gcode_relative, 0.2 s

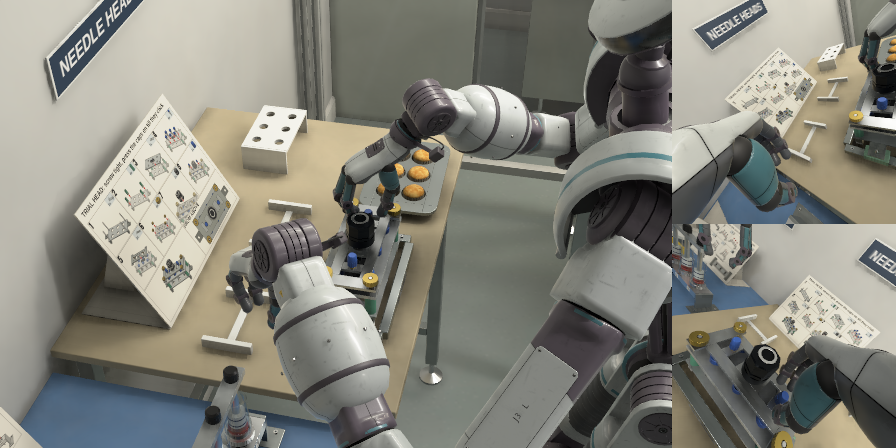R 510 -170 147, 2 -1 -100, 92 39 1, 32, tips 21 32 153, 34 84 154, 9 84 154. L 588 203 204, 0 0 -100, -84 54 0, 38, tips 21 -29 153, 34 -87 154, 9 -87 154. Base. Camera 92 1259 1349, 25 -73 -64, -95 -30 -3

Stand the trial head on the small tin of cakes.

T1 G91 G1 X0.0 Y0.0 Z3.1 A0.0 B0.0 C0.0 S31.9
T2 G91 G1 X0.0 Y0.0 Z0.0 A0.0 B0.0 C0.0 S38.1
